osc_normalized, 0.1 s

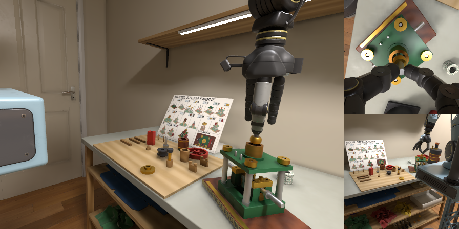R 573 -235 1023, 7 4 -100, 97 22 8, 5, tips 0 -15 175, 30 94 176, 0 13 177, -30 95 176. Camera 132 -349 1096, 73 66 -15, 68 -74 5

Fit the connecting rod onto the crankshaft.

[-0.004, 0.001, -0.014, 0.000, 0.000, 0.000, 1.00, 0.000, 0.000, 0.000, 0.000, 0.000, 0.000, 0.000, 0.000, 0.000, 0.000, 0.000, 0.000]
